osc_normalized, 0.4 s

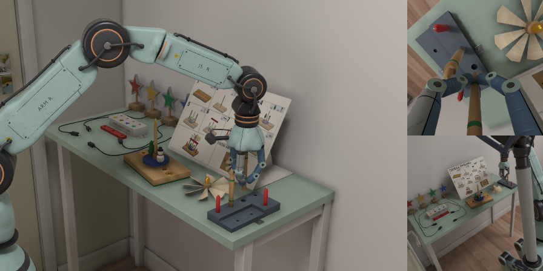R 511 -273 84, 0 0 -100, 89 45 0, 8, tips 0 -11 146, 9 6 146, -11 6 146. Base. Camera -440 -1146 724, 63 68 -38, 74 -67 2

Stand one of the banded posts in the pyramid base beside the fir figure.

[-0.005, 0.077, 0.473, 0.000, 0.000, 0.000, 1.00, 0.000, 0.000, 0.000, 0.000, 0.000, 0.000, 0.000, 0.000, 0.000, 0.000, 0.000, 0.000]
